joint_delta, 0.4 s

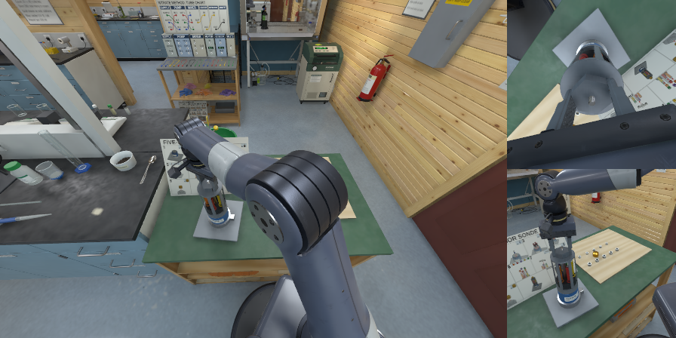R joints -73 43 57 0 80 -113, 221 527 282, 0 -1 -100, -10 100 -1, 46. Torso joints 551. Base. Head 33 49. Camera 6 198 774, 56 36 -75, 54 -84 0

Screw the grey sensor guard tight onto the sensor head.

R500496505498495976490 B500500500 E499500
